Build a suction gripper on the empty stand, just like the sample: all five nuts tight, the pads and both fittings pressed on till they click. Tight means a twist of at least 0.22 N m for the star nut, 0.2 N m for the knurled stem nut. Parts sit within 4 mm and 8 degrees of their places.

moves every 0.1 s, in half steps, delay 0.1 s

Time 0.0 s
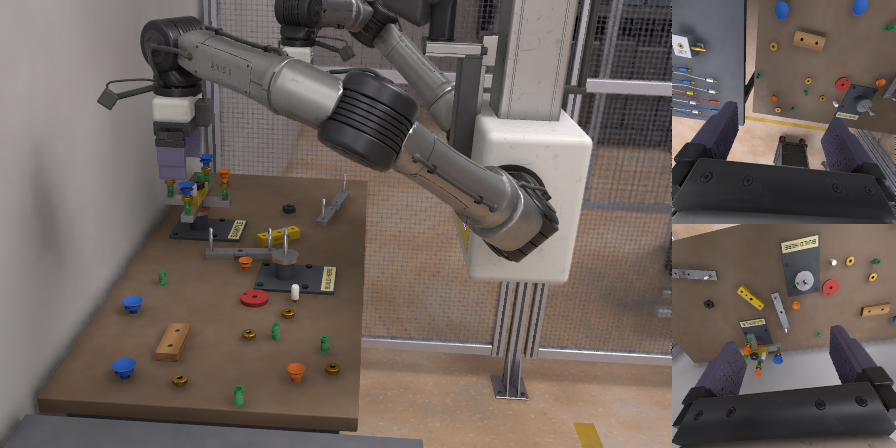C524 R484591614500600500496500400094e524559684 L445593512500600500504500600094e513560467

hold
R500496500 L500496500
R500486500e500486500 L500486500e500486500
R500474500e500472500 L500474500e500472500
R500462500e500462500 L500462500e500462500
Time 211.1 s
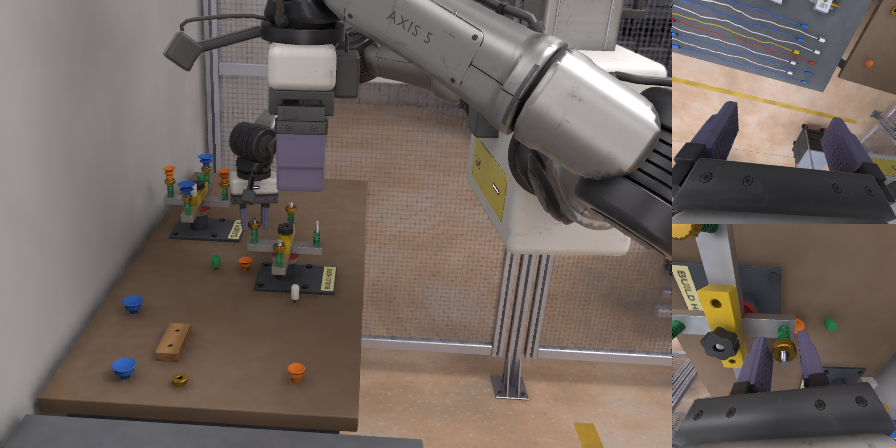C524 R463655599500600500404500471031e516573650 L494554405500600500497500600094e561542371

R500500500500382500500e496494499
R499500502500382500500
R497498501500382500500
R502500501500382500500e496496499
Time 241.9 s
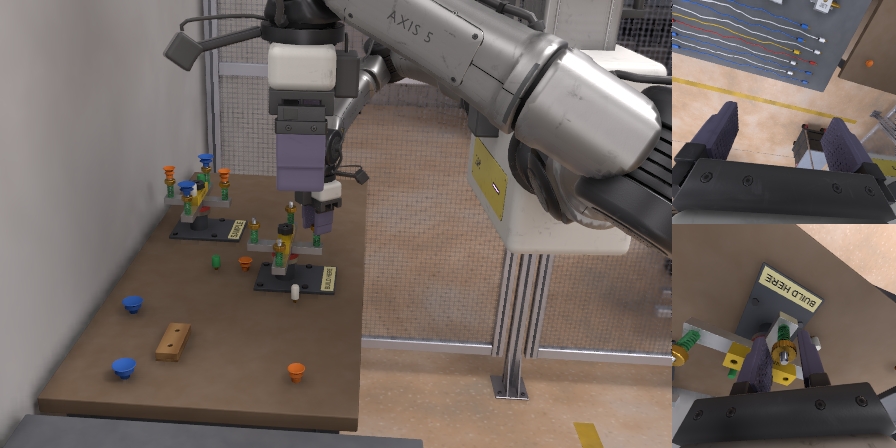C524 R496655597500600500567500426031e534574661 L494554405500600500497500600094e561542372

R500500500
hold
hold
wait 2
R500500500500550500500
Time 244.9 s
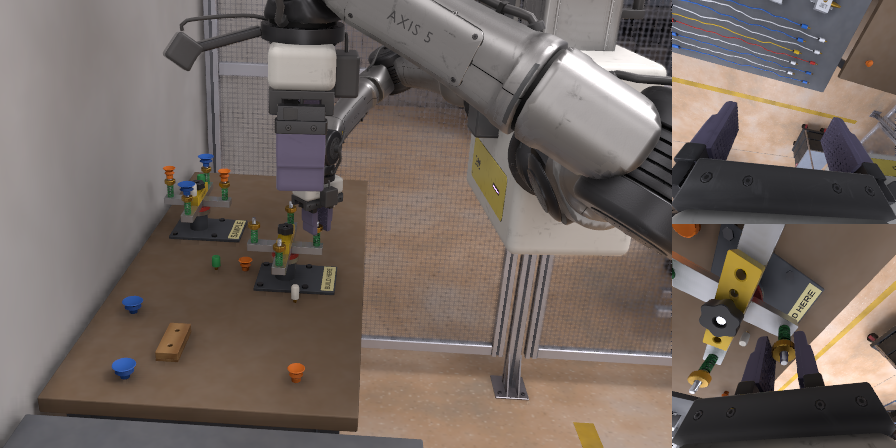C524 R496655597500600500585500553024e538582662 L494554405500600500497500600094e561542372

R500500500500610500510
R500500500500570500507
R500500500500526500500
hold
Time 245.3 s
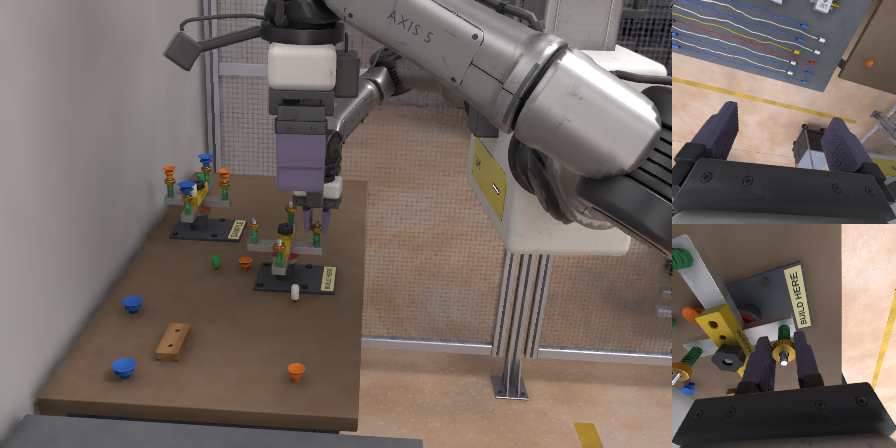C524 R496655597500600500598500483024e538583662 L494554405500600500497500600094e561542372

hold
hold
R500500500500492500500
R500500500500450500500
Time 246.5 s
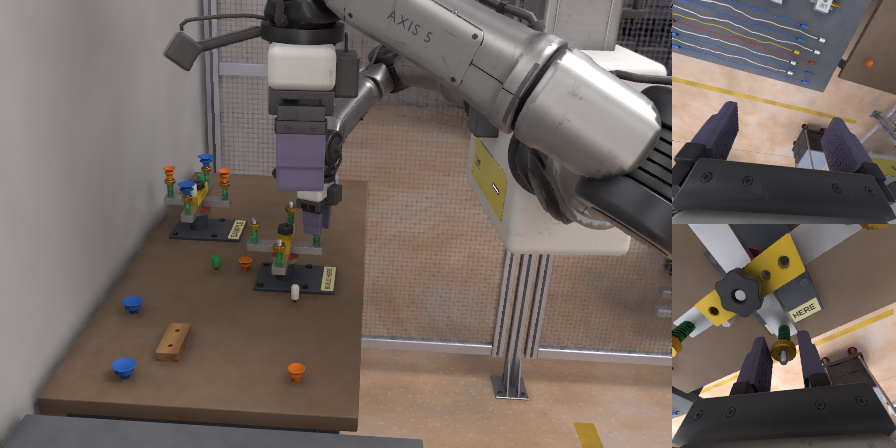C524 R496655597500600500530500595031e537581662 L494554405500600500497500600094e561542371

R500500500500380500500e496488501
R500500500500380500500
R498498499500380500500
R500500500500382500500
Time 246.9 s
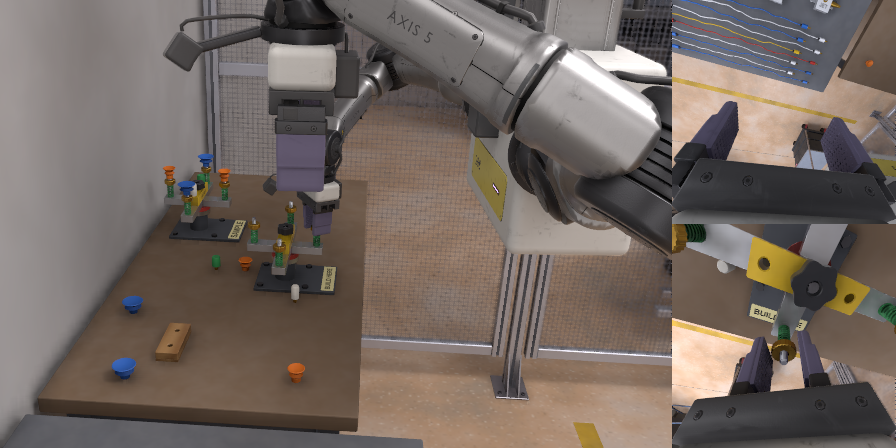C524 R496655597500600500445500583031e536579662 L494554405500600500497500600094e561542372

R500500500500382500500
R500500500500382500500e494490498
R500500500500380500500
R500500500500382500500
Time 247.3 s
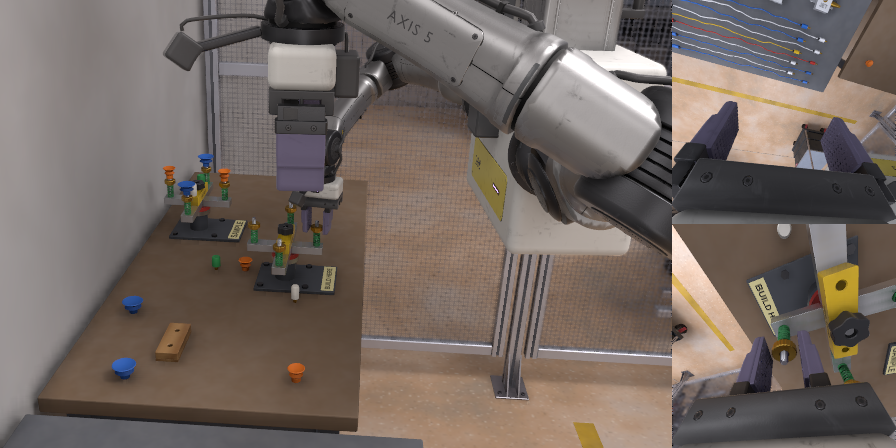C524 R496655597500600500401500510031e536578662 L494554405500600500497500600094e561542372

R502500501500382500500
R500500500500382500500e494490498
R500500500500380500500
R498500499500380500500
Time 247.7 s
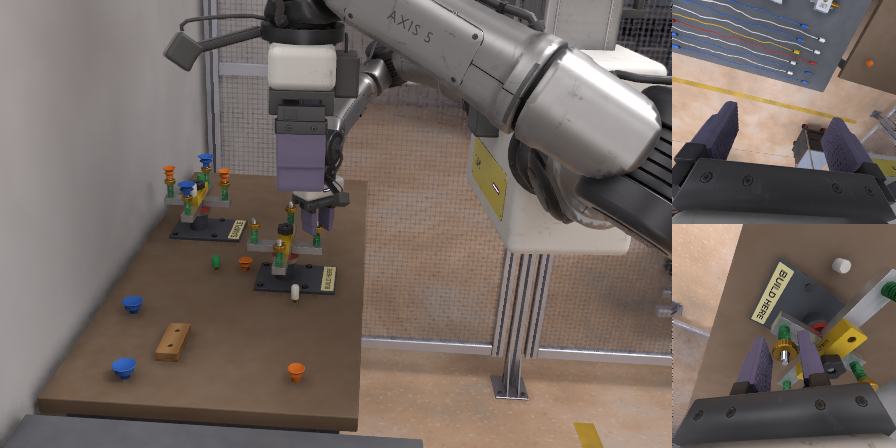C524 R497655597500600500429500429031e535577662 L495554405500600500497500600094e561542371

R500500500500382500500
R500500500500382500500e494490498
R500500500500382500500
R500500500500382500500
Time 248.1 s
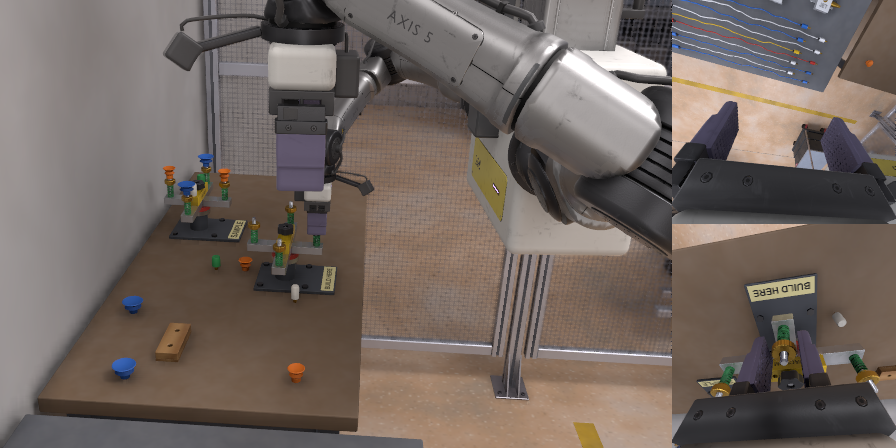C524 R496655597500600500510500400031e535575662 L494554405500600500497500600094e561542372

R500500500500388500469
R500500500500430500500
R500500500502474501500
hold
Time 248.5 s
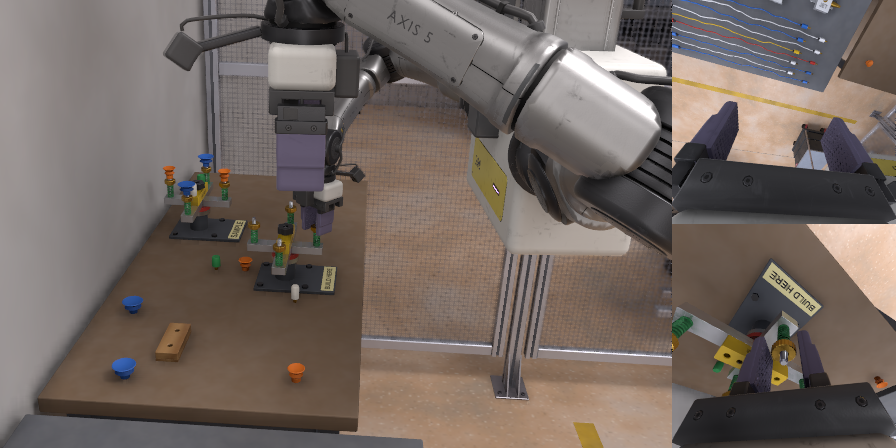C524 R496655597500600499574500433031e534575661 L494554405500600500497500600094e561542372

R500500500500500500500
hold
hold
hold
R500500500500550500500e500500500
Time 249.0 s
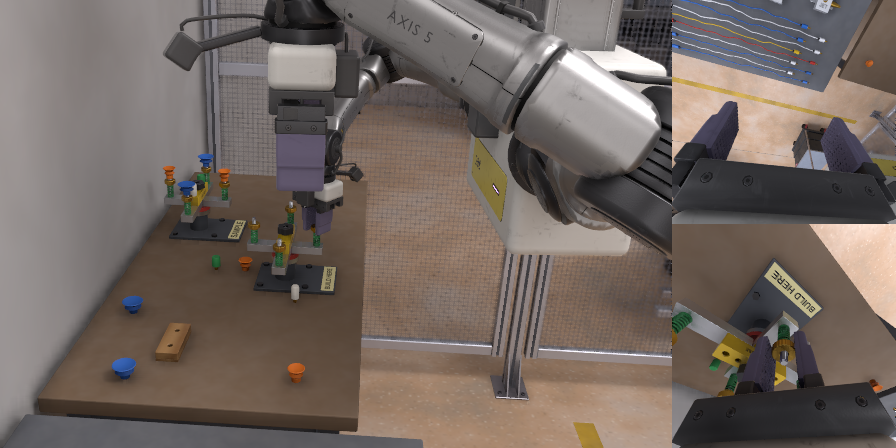C524 R496655597500600500576500434024e534575661 L494554405500600500497500600094e561542372

R500500500500598500500
R500500500500616500500
R500500500500618500500e500502500
R500500500500620500500
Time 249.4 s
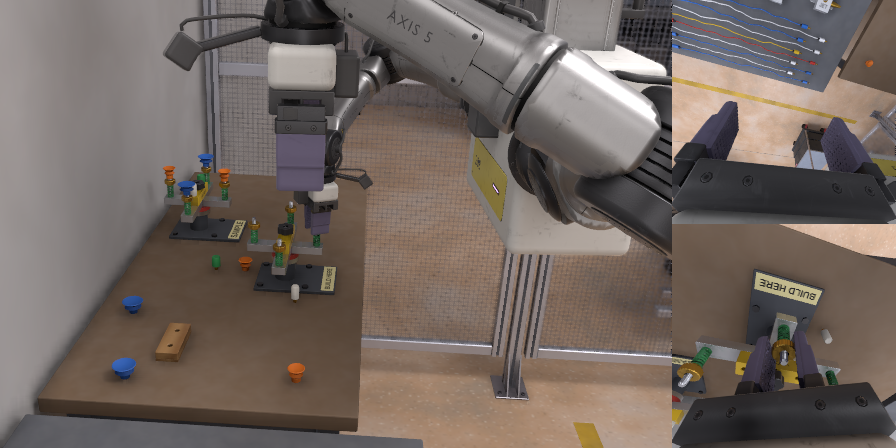C524 R496655597500600500528500404024e534576661 L494554405500600500497500600094e561542372

R500500500500618500500
R500500500500620500500
R500500500500620500500
R500500500500618500500e502504501
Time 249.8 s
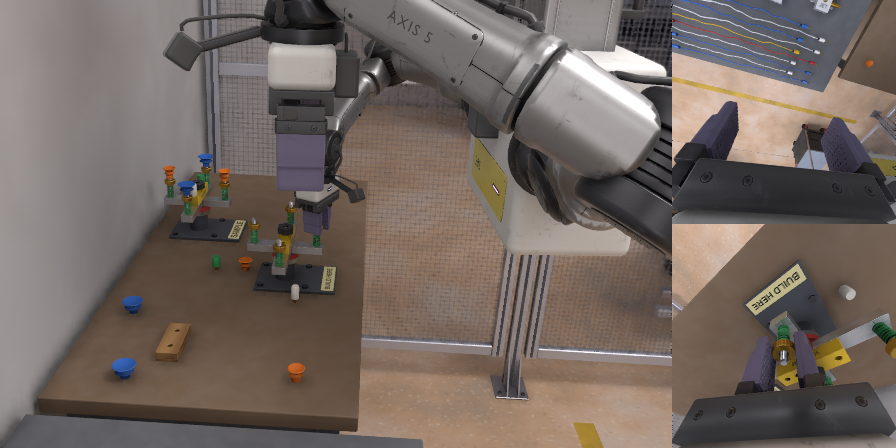C524 R496655597500600500443500418024e535577662 L494554405500600500497500600094e561542372

R500500500500618500500
R500500500500618500500
R500500500500620500500e503500503
R500500500500620500500
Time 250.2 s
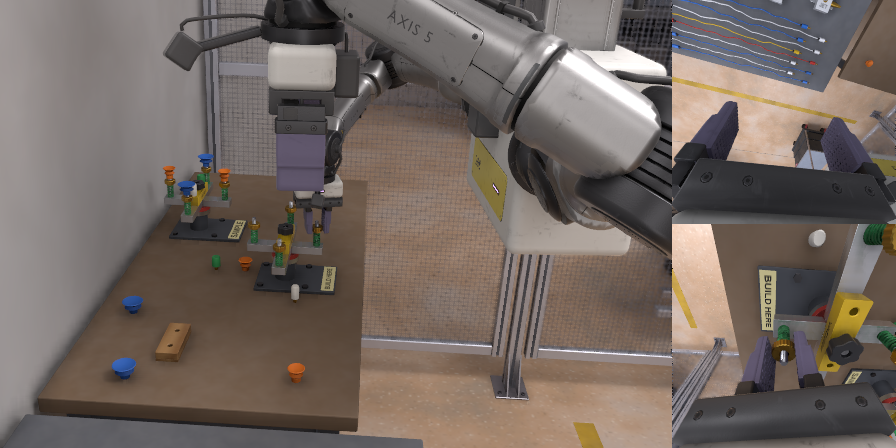C524 R496655597500600500400500491024e536578662 L494554405500600500497500600094e561542372

R500500500500618500500
R500500500500620500500
R500500500500620500500
R500500500500620500500e502502501
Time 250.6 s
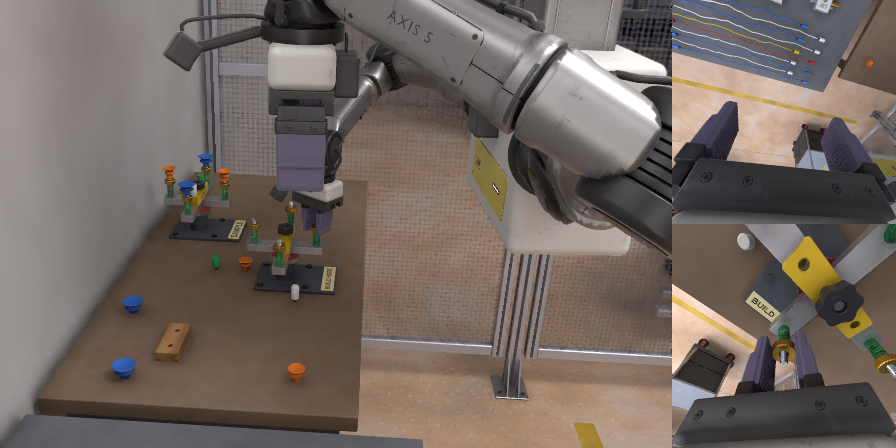C524 R496655597500600500431500572024e536580662 L494554405500600500497500600094e561542372

R500500500500618500500
R500500500500618500500
R500500500500620500500
R500500500500620500500e500500500
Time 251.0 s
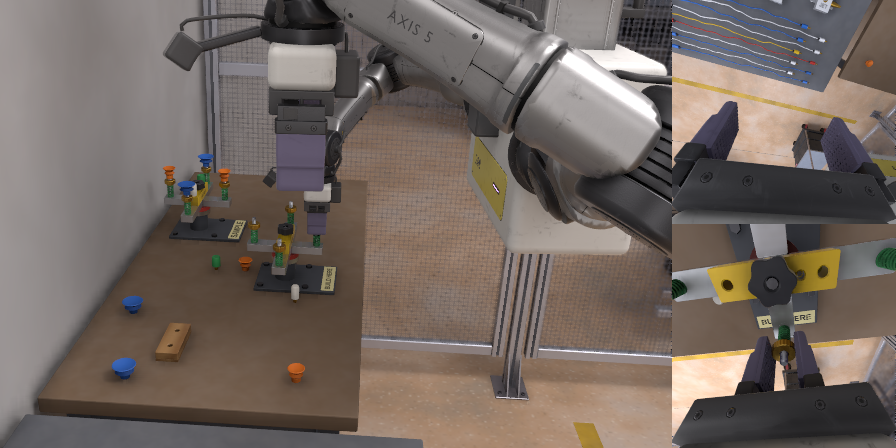C524 R496655597500600500511500599024e537581662 L494554405500600500497500600094e561542371

R500500500500620500500
R500500500500618500500
R500500500500620500500
R500500500500620500500
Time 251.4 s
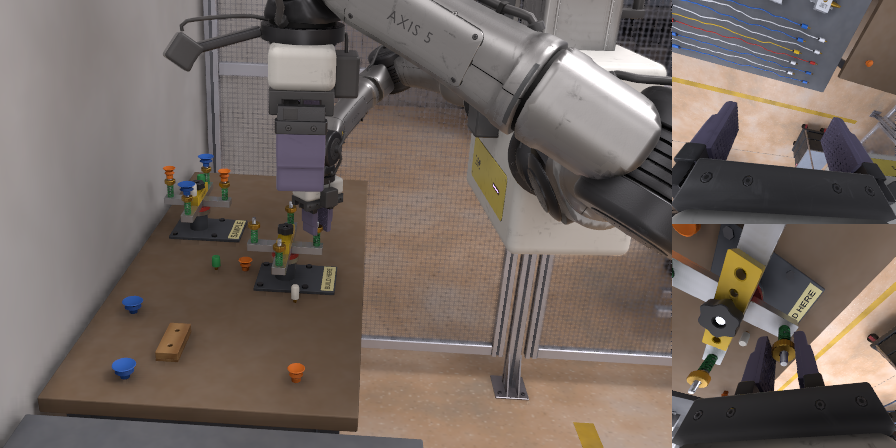C524 R496656597500600500584500554024e538582662 L494554405500600500497500600094e561542372

R500500500500610500510e500500500
R500500500500570500507
R500500500500526500500
hold
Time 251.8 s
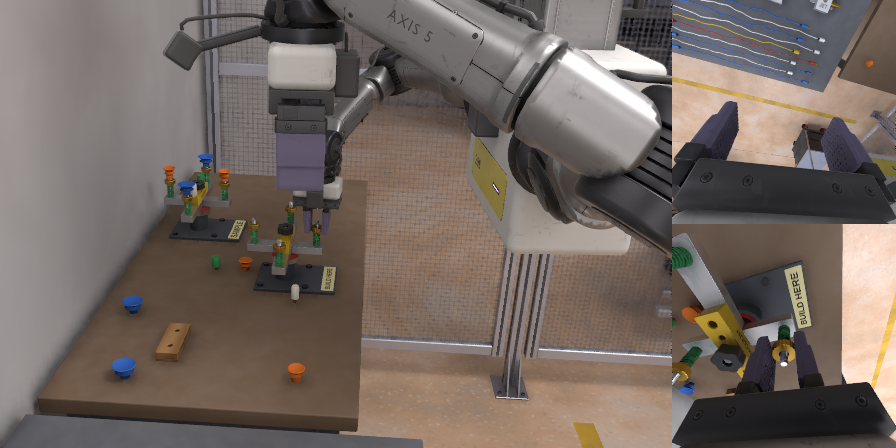C524 R496656597500600500599500483028e538582662 L494554405500600500497500600094e561542371

R500500500500492500500
R500500500500454500500
R500500500500414500500
R500500500500394500500
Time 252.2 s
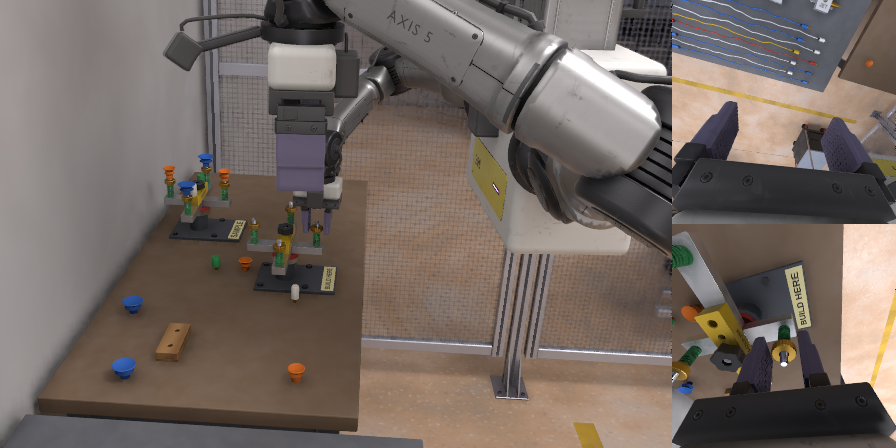C524 R496656597500600500600500495031e538582662 L494554405500600500497500600094e561542371

R500500500500392500500
R500500500500390500500e497492501
R500500500500390500500
R500498500500392500500
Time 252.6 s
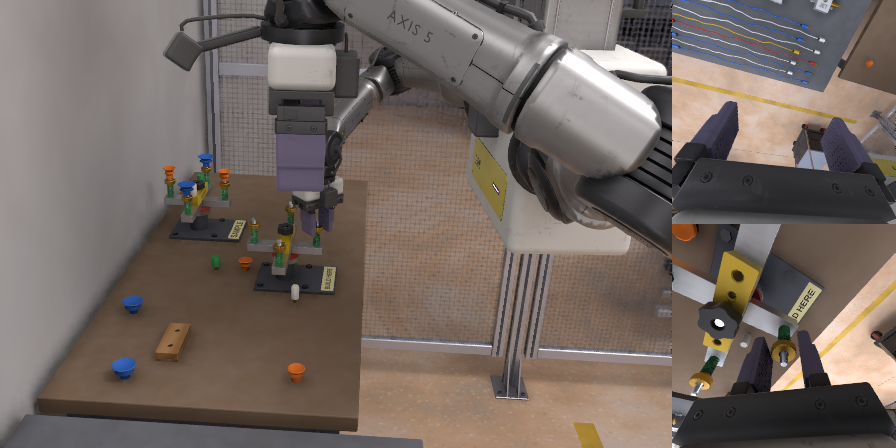C524 R496656597500600500573500568031e538582662 L494554405500600500497500600094e561542371

R500500500500390500500
R500500500500390500500e494492498
R500500500500390500500
R500498500499390502500
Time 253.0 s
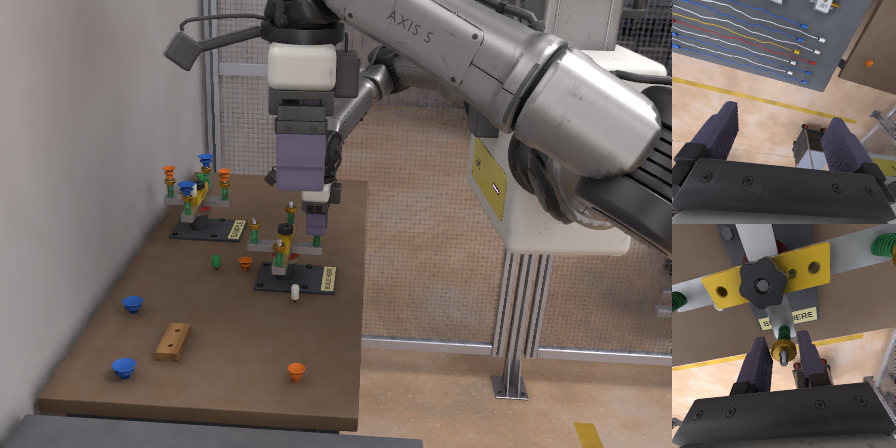C524 R496656597500600500501500600031e537581662 L494554405500600500497500600094e561542372

R502500501500392500500
R500500500500392500500e496488501
R498500499500392500500
R497500501500390500500
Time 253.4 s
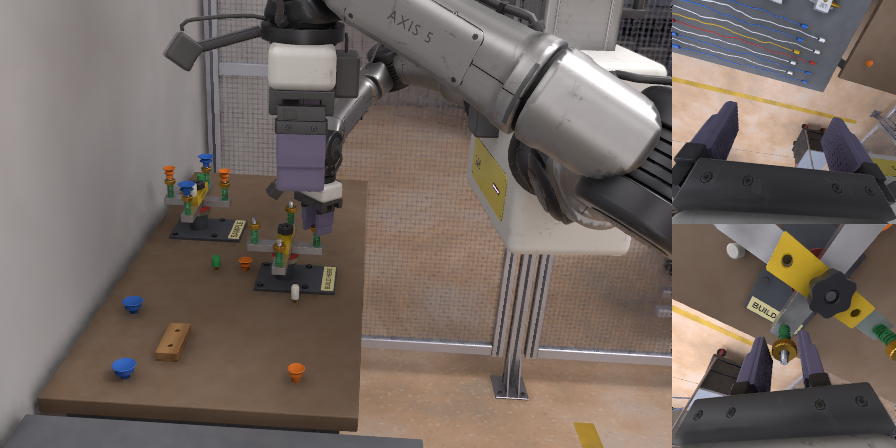C524 R496656597500600500428500569031e536579662 L495554405500600500497500600094e561542372

R502502501500390500500
R502500501500392500500
R500500500500398500469e496494499
R500500500500436500500
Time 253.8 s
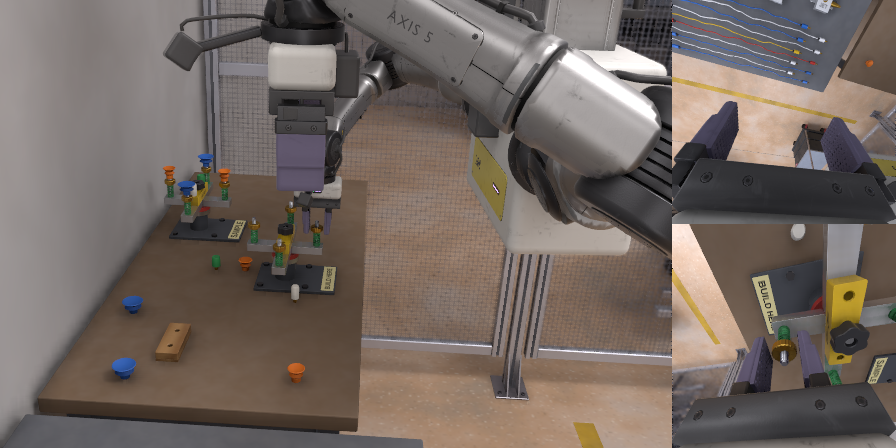C524 R496656597500600500400500495031e536579662 L494554405500600500497500600094e561542372

R498498499500476500500
R500500500
hold
hold
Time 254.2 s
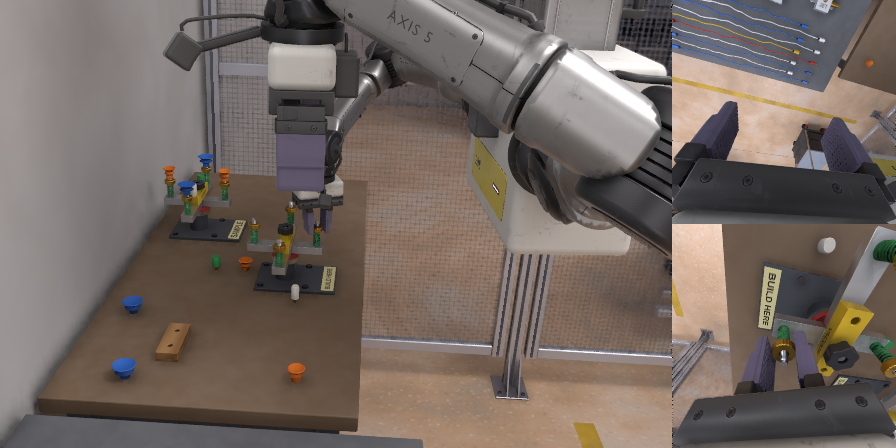C524 R496655597500600500406500467025e535578662 L494554405500600500497500600094e561542371

R500500500500508500500
R500500500500546500500
R500500500500588500500
R500500500500608500500e500500500
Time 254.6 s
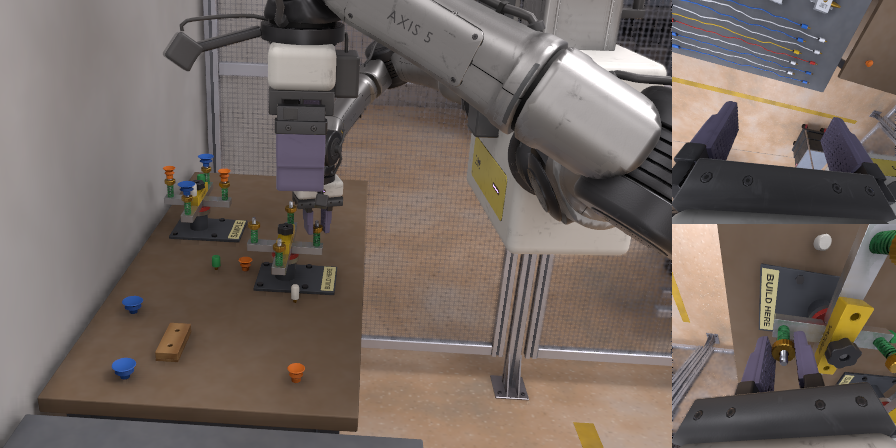C524 R496655597500600500402500480024e536578662 L494554405500600500497500600094e561542371

R500500500500612500500
R500500500500612500500
R500500500500612500500
R500500500500612500500
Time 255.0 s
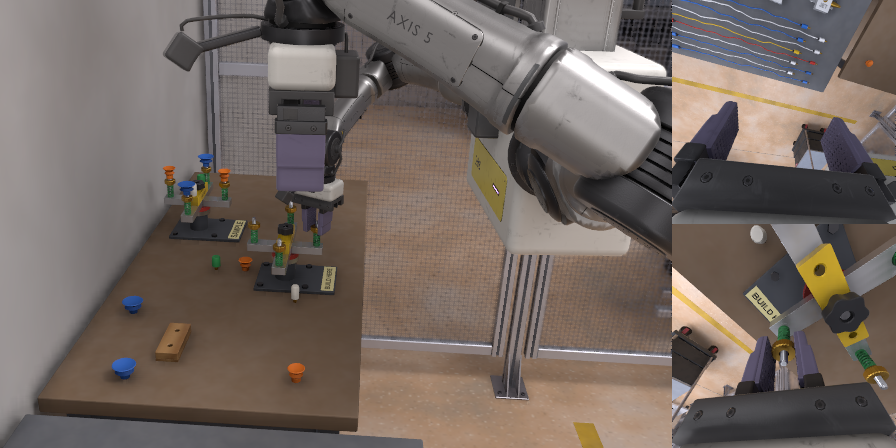C524 R496656597500600500419500558024e536579662 L494554405500600500497500600094e561542372

R500500500500614500500e502502501
R500500500500612500500
R500500500500612500500
R500500500500614500500
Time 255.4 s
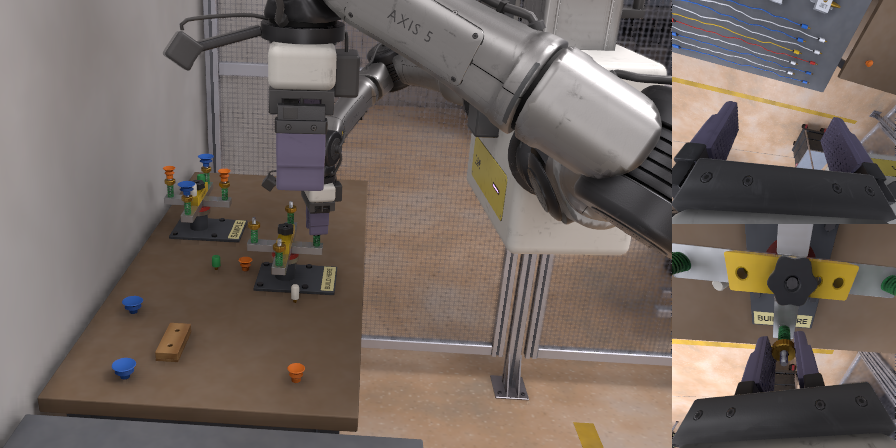C524 R496656597500600500488500599024e537580662 L494554405500600500497500600094e561542371

R500500500500614500500e502504501
R500500500500612500500
R500500500500608500500
R500500500500584500500
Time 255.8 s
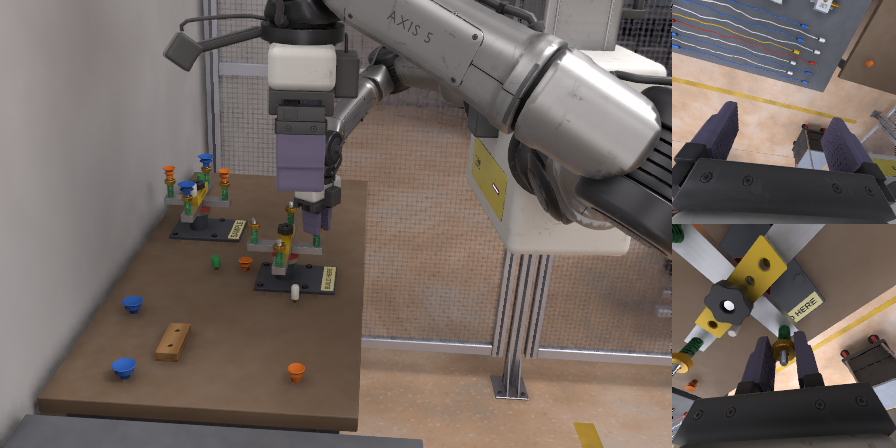C524 R496656597500600500566500575024e537582662 L494554405500600500497500600094e561542372

R500500500500558500500e500500500
R499500502500538500500
R499500502500526500500
R500500500500514500500
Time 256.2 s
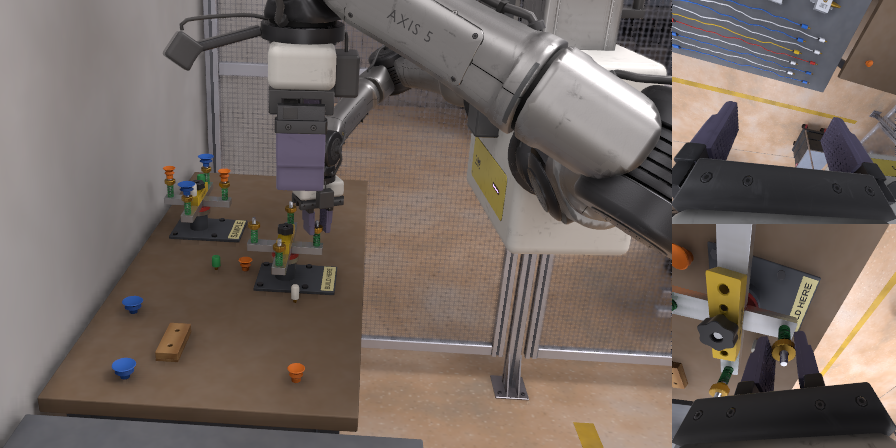C524 R496656597500600500593500537025e538582662 L494554405500600500497500600094e561542371

R500500500500508500500
hold
hold
R500500500500512500500
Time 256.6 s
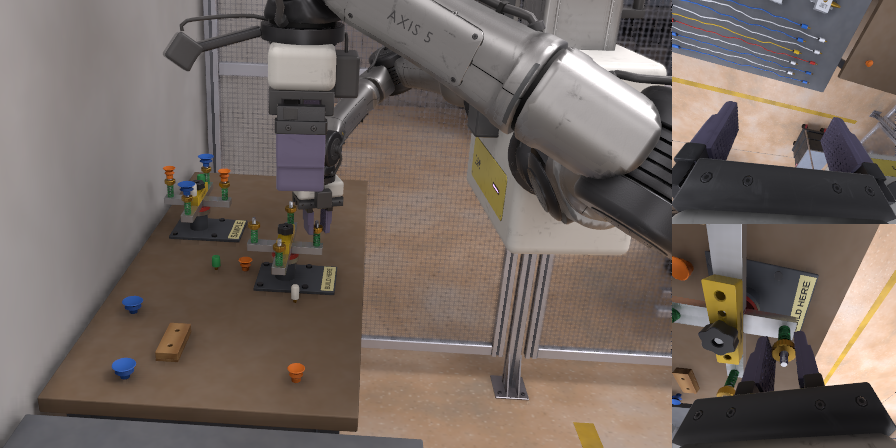C524 R496656597500600500595500531024e538582662 L494554405500600500497500600094e561542371

R500500500500522500500
R500500500500518500500
hold
R500500500500504500500
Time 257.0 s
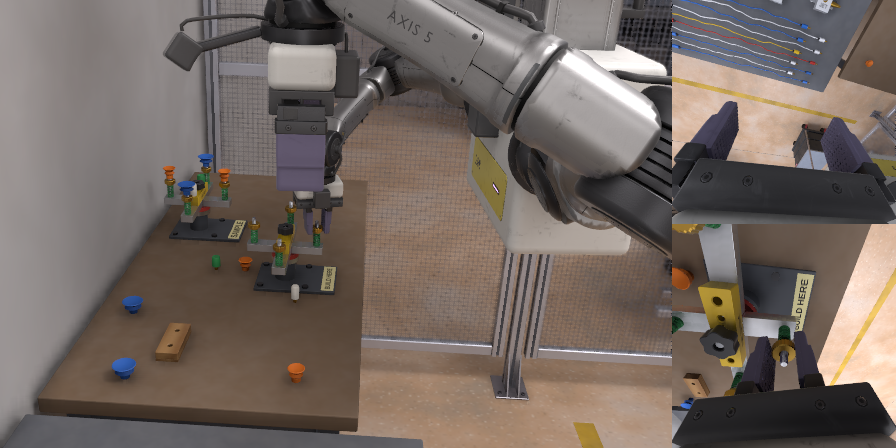C524 R496656597500600500598500522025e538582662 L494554405500600500497500600094e561542371

hold
hold
R500500500500502500510
R500500500500502500506
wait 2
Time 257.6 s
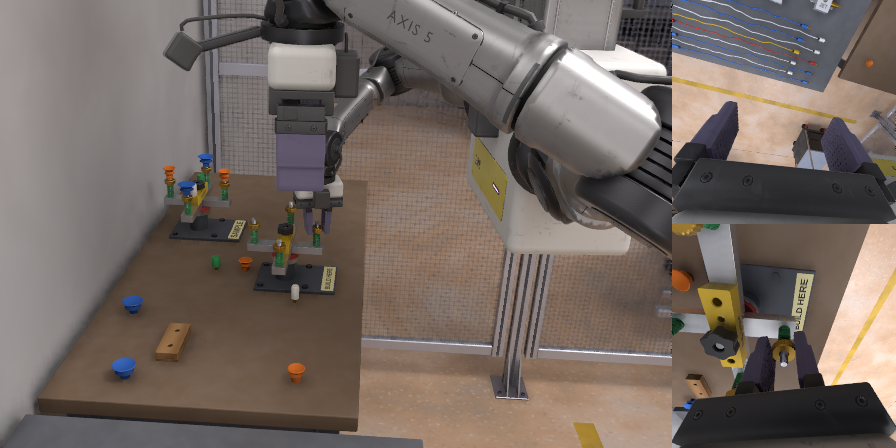C524 R496656597500600500598500521025e538582662 L494554405500600500497500600094e561542371

hold
hold
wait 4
R500476500
R499454496500498500512
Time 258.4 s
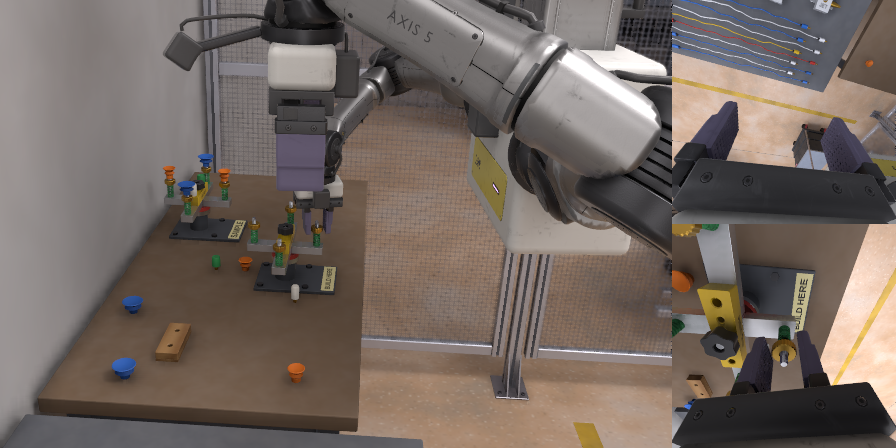C524 R496656597500600500598500520031e538582662 L494554405500600500497500600094e561542371

R498452480500488500500
R497466454500476500500e461492484
R493488421500470500500e427504466
R492504400500466500500e403516445
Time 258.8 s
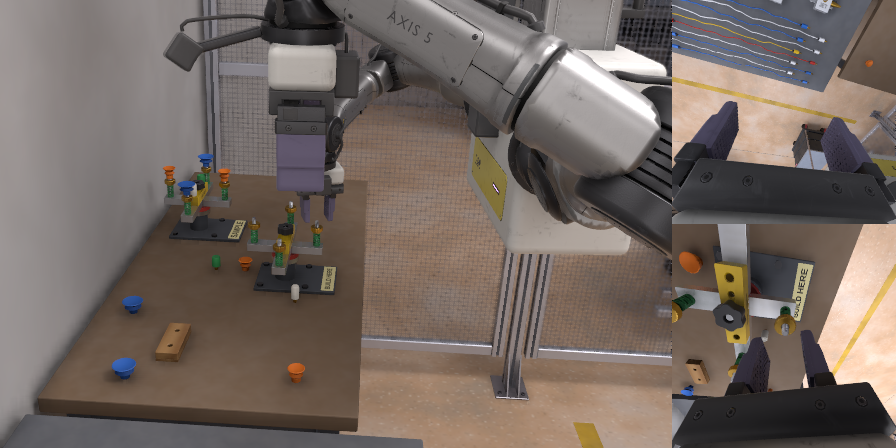C524 R496647593500600500596500529042e535580661 L495554405500600500497500600094e561542372

R493514387501468498500
R491520385500470500500
R491524387498470499500
R492526389498472499500e413528404
